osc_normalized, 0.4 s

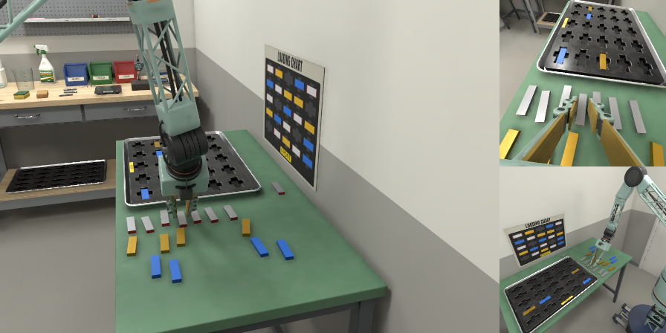R 649 312 41, 0 57 -82, 100 -1 0, 29. Base. Camera 534 -812 651, 26 88 -39, 96 -28 0

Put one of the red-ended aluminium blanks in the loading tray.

[0.000, 0.000, -0.048, 0.000, 0.000, 0.000, 0.67, 0.000, 0.000, 0.000]
